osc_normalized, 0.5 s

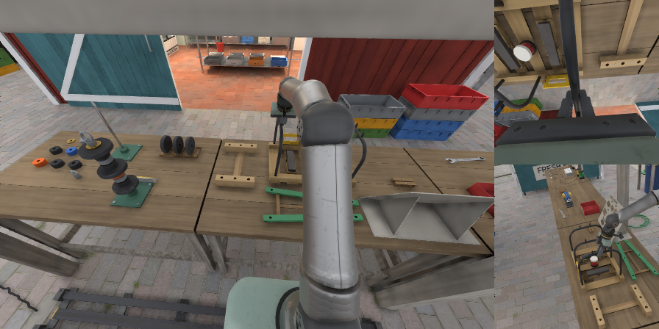R 753 54 1099, 42 0 -91, 0 100 0, 14. Base. Camera 13 157 1555, 70 6 -72, 8 -100 0

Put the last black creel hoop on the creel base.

[0.002, 0.000, -0.128, 0.000, 0.000, 0.000, 1.00, 0.000, 0.000, 0.000]
